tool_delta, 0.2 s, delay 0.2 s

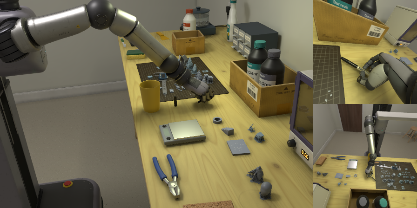R 143 555 1107, 24 91 33, 80 0 -60, 1, tips 15 28 90, 16 46 91, 5 37 56, -9 35 50. Camera 1307, -3 45 89, 100 7 0

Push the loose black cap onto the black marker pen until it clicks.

R482509498510500478499t500503499i500498499m500500500r500500500
